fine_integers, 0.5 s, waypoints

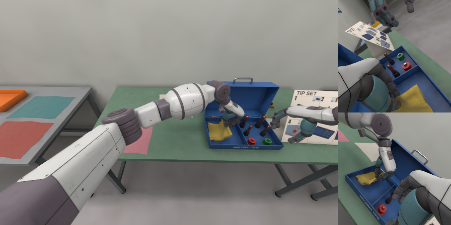R 530 -485 212, 0 0 -100, 95 30 0, 55, tips 21 20 153, 30 95 154, 6 96 155. L 679 -343 86, 1 0 -100, 1 100 0, 0, tips 21 -44 153, 28 -64 154, 6 -61 154. Base. Head 0 44. Camera 198 0 646, 72 0 -69, 0 -100 0
52991,-48453,21179,-18575,-25336,-42,5536,2142,2004,15347,3007,9546,15443,625,9613,15450,67918,-34281,8642,82,31354,-77,0,2059,-4437,15312,2817,-6373,15437,573,-6101,15450,0,0,0,4,7671

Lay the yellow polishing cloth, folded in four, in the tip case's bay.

52977,-48437,21176,-18573,-25334,-58,5563,2183,1967,15334,3011,9551,15441,628,9618,15446,67942,-37211,5920,63,31315,-87,0,2397,-6856,14434,2856,-4820,14774,661,-5270,14980,-1,9,1,-6,7671
